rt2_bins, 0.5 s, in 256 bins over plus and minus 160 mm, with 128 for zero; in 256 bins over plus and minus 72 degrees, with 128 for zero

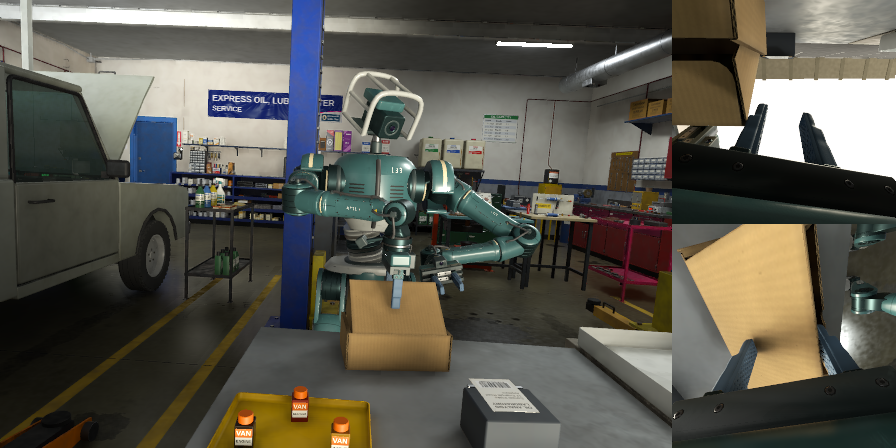R 510 15 945, -7 -1 -100, -100 -7 7, 68. L 449 173 961, 99 4 -15, 0 98 22, 38. Base. Camera 1568 -148 1243, -99 2 -12, 1 100 5

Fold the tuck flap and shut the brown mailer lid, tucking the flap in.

0 119 128 112 130 107 128 99 214 149 157 177 138 115 166 128 128 128
